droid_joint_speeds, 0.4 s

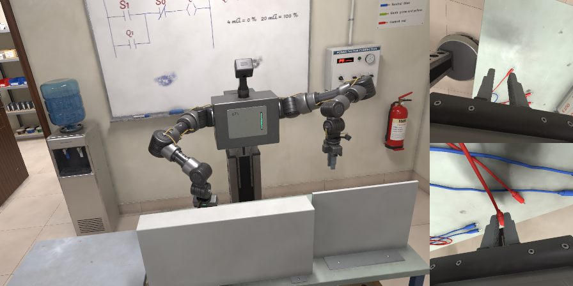R joints 94 33 -120 95 -69 28 -15, 433 -261 61, -45 12 -88, -27 -96 0, 11. L joints 125 55 -123 131 -75 13 72, 401 361 211, 0 0 -100, 100 0 0, 24. Torso joints 740. Base. Camera 1724 -261 960, -92 4 -39, 8 99 -9

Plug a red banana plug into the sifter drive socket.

[0.32, 0.56, 0.62, 0.40, 0.08, 0.32, 1.70, 1.00, 0.01, 0.00, 0.00, -0.01, -0.01, 0.02, -0.01, 0.78, -0.007, 0.000, 0.000, 0.000]
